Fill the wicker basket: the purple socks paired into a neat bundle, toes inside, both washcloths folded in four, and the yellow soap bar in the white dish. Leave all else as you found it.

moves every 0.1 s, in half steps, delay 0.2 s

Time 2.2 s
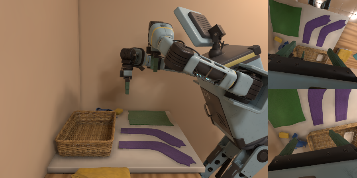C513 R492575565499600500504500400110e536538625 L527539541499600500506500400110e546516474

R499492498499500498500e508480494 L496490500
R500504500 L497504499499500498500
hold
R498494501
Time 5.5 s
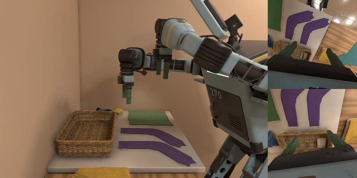C513 R493576515500600500521500402095e527535582 L533543497500600500514500401095e564510431

R507546543500508500493 L526582526502536499493
R507542543500506500500 L527578528502534499500
R507546543500506500492 L527582528500534500492
R507546543500508500500 L525580528500536500500
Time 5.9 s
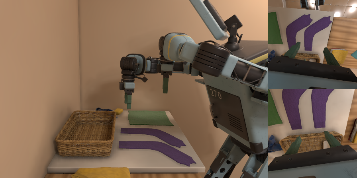C513 R494586524500600500515500401080e528541593 L538561503499600500486500401080e562515431

R507544543500508500493 L524580527500536500493
R507544543499508498500 L526582526500536500500
R507544543499508498492 L527582528500534500492e492540521
R506546543500506500500 L527582528500534500500e493538525
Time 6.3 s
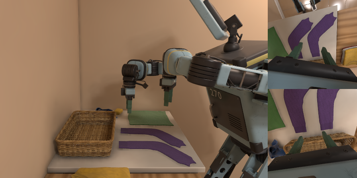C513 R496596534500600500510500400065e531546602 L544579509500600500460500408065e559526434

R506544543500506500493 L525580528500536500493
R507546543502508499500 L527582528502536499500
R507544541500508500492 L524580527502534499492
R507544541500508500500 L525580528500536500500
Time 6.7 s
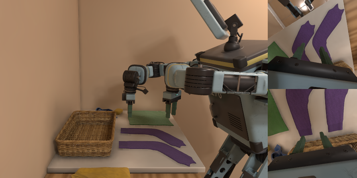C513 R497606543500600500504500400050e535549610 L550597515500600500437500423050e557535439

R507542541500506500500 L524574527500534500500
R504526524 L515544515501520502500
R501508508500502500500 L504514505
L499500498500500500500
